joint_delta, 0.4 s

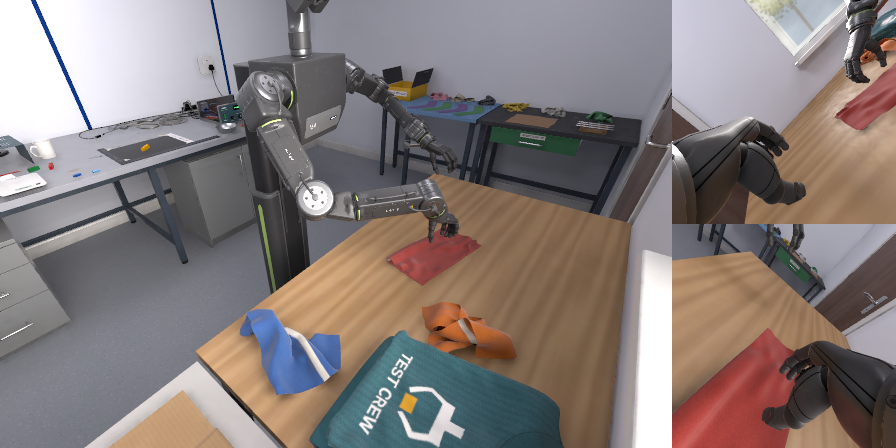R joints 39 17 -50 76 59 -61 -34, 531 -5 846, 0 0 -100, 34 94 0, 47, tips 13 10 104, 18 69 105, 3 69 105, -11 69 102, -24 71 92. L joints -27 74 -6 119 4 -13 59, 445 317 922, 40 -13 -91, -85 32 -42, 45, tips 13 -11 105, 18 -68 106, 4 -68 105, -11 -69 102, -23 -70 92. Torso joints 791. Base. Camera 702 -841 1412, -46 71 -54, 85 53 -3

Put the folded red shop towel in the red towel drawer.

R480481494435503549449501t500500500i500500500m500500500r500500500 L500500500500500500500501t500500500i500500500m500500500r500500500l500500500 B500500500
